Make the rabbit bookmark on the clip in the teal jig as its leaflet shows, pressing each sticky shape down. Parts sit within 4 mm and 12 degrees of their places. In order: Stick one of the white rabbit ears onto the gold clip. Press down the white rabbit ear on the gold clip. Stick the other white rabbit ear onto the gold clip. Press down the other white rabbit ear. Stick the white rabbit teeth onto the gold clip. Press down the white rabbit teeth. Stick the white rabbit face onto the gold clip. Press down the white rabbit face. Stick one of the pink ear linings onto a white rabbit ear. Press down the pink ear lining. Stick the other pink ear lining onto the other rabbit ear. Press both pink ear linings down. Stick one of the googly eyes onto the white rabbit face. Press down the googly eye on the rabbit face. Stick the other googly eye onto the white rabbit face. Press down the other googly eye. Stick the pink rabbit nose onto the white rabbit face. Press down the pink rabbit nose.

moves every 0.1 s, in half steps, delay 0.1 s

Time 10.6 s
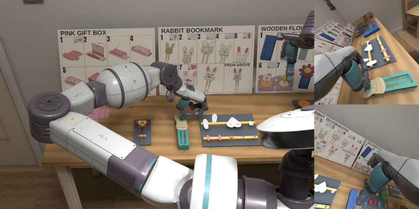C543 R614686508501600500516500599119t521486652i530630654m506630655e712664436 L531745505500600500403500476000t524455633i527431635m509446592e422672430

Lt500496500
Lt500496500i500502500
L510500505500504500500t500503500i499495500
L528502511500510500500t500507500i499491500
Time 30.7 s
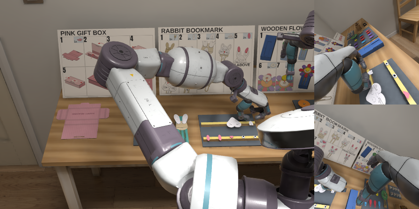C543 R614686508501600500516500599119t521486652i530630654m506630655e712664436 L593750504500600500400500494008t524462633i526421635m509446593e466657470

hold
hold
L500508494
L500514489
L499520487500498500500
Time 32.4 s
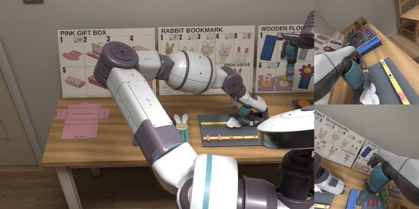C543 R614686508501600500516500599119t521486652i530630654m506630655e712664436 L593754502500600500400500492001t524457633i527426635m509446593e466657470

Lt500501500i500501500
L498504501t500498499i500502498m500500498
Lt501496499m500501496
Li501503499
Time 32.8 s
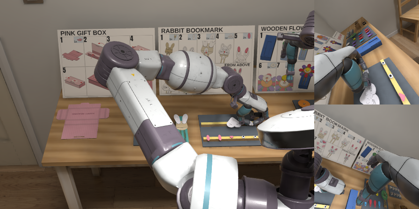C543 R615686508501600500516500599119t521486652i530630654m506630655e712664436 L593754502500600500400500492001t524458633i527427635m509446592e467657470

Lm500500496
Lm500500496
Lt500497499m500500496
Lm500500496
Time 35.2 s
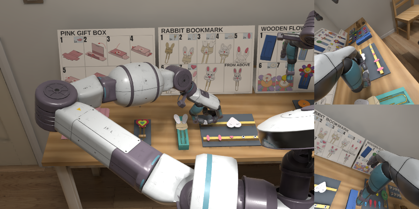C543 R614686508500600500516500599119t521486652i530630654m506630655e712664436 L542745494501600500401501489001t524458633i527428636m509445583e426666435

L417510489499498503500m500500498
L439510491
L466508496
L485506499
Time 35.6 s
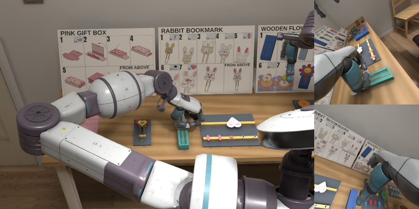C543 R614686508501600500516500599119t521486652i530630654m506630655e712664436 L526747492500600500401500488001t524458633i527428636m509445581e417673420

Lt501497499i500503499m500500502
Lm500500503
L500500500m500500503
Lm500500502
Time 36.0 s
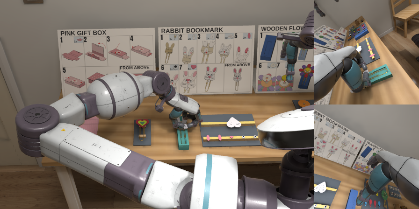C543 R614686508501600500516500599119t521486652i530630654m506630655e712664436 L525747492500600500401500488001t524458634i527428636m509445583e416674419

hold
hold
L493506498
L487514499
L484520498
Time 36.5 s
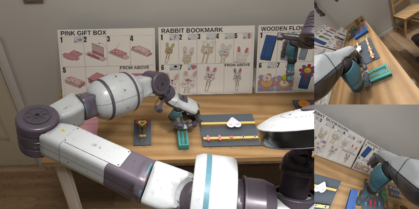C543 R615686508501600500516500599119t521486652i530630654m506630655e712664436 L525748492499600500401499488001t524458634i527428636m509445584e416674418

L487520499500502500500
L491518499
L498514501t500498499i500502499m500500501
L500508500t500499500i500501500m500500501
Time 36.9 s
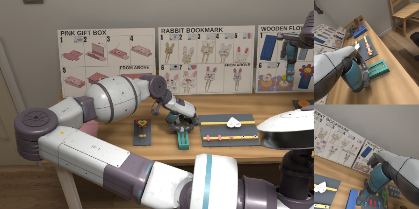C543 R614686508501600500516500599119t521486652i530630654m506630655e712664436 L522752491500600500401500489001t524458634i527428636m509445584e415676417

Lt500501500i500499500m500500499
Lm500500499
Lt500501500i500498500
Lt500502500
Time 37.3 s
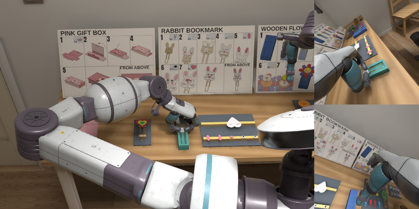C543 R614686508501600500516500599119t521486652i530630654m506630655e712664436 L522752491500600500401500489001t524458633i527428636m509445584e415676417

Lt500504500i499496500
Li499496501
Lt500504501i499496501
Lt500500501
L500500500t500498500
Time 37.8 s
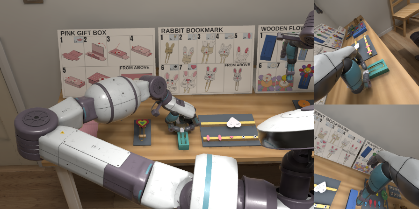C543 R614686508501600500516500599119t521486652i530630654m506630655e712664436 L522752491500600500401500489008t524463634i526424635m509445584e415676417

L500494500
L499488503
L492490507i500499500m500500502
L483496511i500500499m500500505
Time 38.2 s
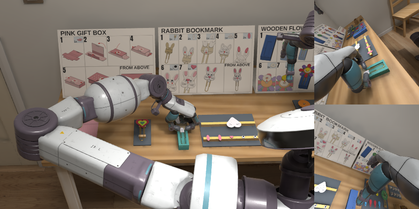C543 R614686508501600500516500599119t521486652i530630654m506630655e712664436 L522751492499600500401499489006t524461634i526422636m509445584e415676417

L482502509i500501499m500500506
L488504507m500500506
L495508504
L499510503e498508501
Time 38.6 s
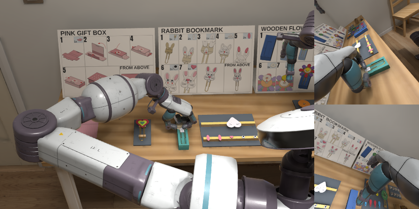C543 R614686508501600500516500599119t521486652i530630654m506630655e712664436 L519751493500600500401500489006t524460633i526423635m509446591e415676416

L500508500
hold
Li500500501
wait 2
L504490500
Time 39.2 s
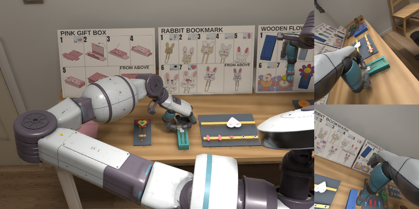C543 R614686508501600500516500599119t521486652i530630654m506630655e712664436 L519752494500600500401500489005t524460633i527424635m509446592e415677416

L511476500
L527458504
L543450507
L557450508m500500501
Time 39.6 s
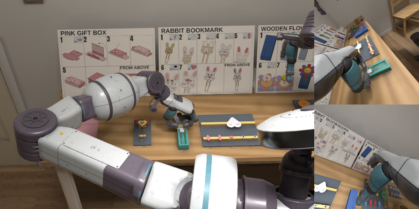C543 R614686508501600500516500599119t521486652i530630654m506630655e712664436 L521748494500600500401500489005t524460633i526424636m509446592e415675418

L563458508
L556472506
L543484505
L522496502
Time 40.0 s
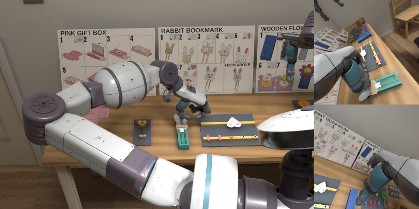C543 R615686508501600500516500599119t521486652i530630654m506630655e712664436 L533739495499600500401499489005t524460633i526424636m509446593e420668426

L507498502
hold
hold
hold
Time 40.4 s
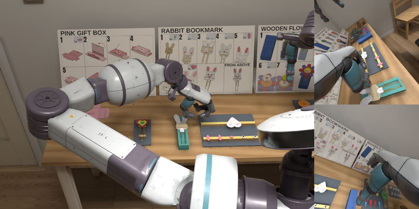C543 R614686508501600500516500599119t521486652i530630654m506630655e712664436 L536738496499600500401499489005t524460633i526424636m509446593e422667428

hold
Lt500501501i499498502
Lt500509510i497488512
Lt500528519i495468519
Lt501539518i496456514
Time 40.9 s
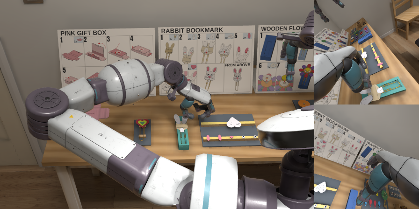C543 R614686508501600500516500599119t521486652i530630654m506630655e712664436 L536738496499600500401499489015t524466640i524415645m509446593e422667428

Lt500538509i499464504
Lt498526499i501484498
Lt497514497i501494498
hold
